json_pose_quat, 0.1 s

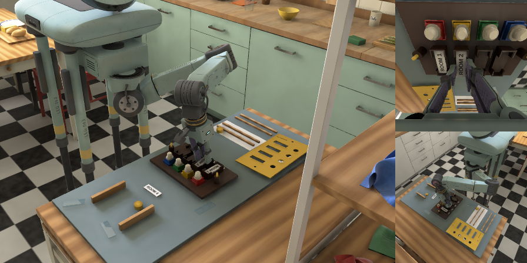R 617 13 66, 0 24 -97, -100 -1 0, 19. Base. Camera 1330 -679 770, -62 58 -53, 67 74 1
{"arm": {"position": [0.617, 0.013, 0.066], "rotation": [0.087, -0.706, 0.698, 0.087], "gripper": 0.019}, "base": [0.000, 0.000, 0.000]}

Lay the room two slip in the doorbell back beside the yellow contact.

{"arm": {"gripper": 0.009}}
